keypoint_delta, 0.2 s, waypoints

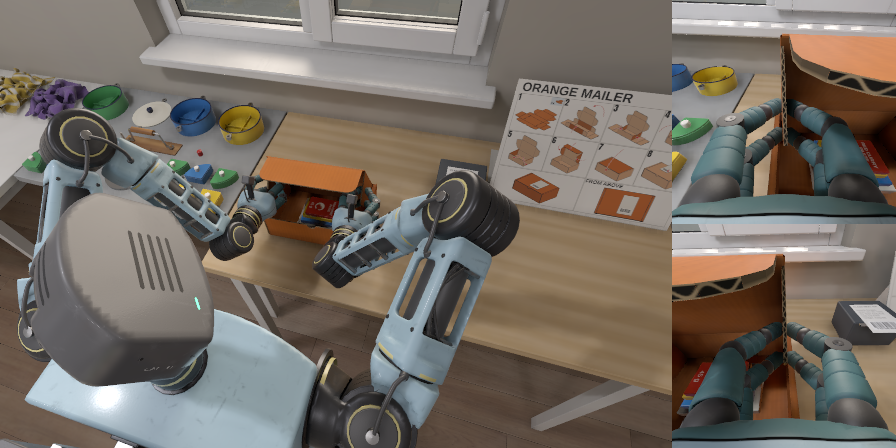R 14 688 563, 28 24 93, 96 1 -29, 0, tips 19 -7 131, 19 9 131, -19 9 131, -19 -7 130. L -202 687 626, 25 25 94, 97 -2 -25, 0, tips 19 5 130, 19 -7 130, -19 -6 131, -19 6 130. Base. Camera 821, -6 81 58, 100 7 0

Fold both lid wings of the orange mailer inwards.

R491480487475540493521540479t500488500i500511499m500513499r500490500 L500501501500500501500500500t500476485i500535475m500535472r500466474 B500500500
